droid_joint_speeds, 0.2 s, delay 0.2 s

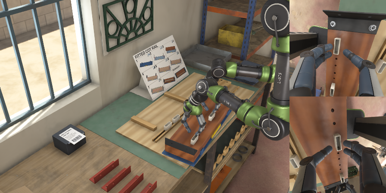R joints -30 -4 98 -10 -71 -153, 405 -36 126, -25 1 -97, -96 -8 25, 27, tips 0 -22 145, 12 22 146, -12 22 147. L joints -16 -15 108 -18 -68 -158, 383 177 128, -19 12 -97, 98 11 -17, 27, tips 0 22 145, 12 -21 147, -12 -22 147. Torso joints 807. Base. Camera -137 1187 1033, 53 -66 -54, -79 -62 -2

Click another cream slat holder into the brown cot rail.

[0.41, 0.33, -0.55, -0.02, 0.48, -0.27, 0.79, 0.000, 0.000, 0.000, 0.000, 0.000, 0.000, 0.000, 0.000, 0.000, 0.08, 0.43, -0.54, 0.17, 0.38, -0.08, 0.79, 0.000, 0.000, 0.000, 0.000, 0.000, 0.000, 0.000, 0.000, 0.000, 0.000, 0.000, 0.000, 0.00]
